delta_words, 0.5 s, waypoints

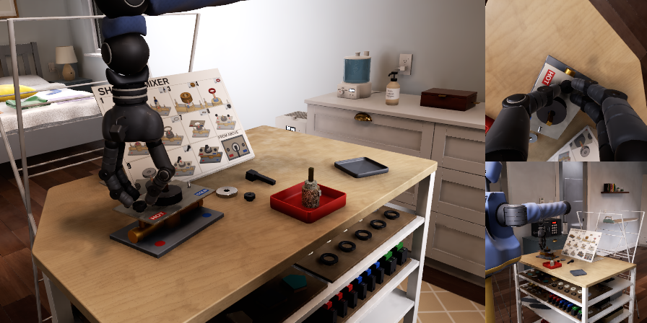R -208 316 730, -3 100 0, -99 -3 16, 17, tips 0 -22 177, 15 18 178, -15 18 178. Camera 420, -1 33 94, 100 4 0

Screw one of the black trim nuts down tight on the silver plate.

R left 1 ccw 50 open 9t500497500i500505500m500505500
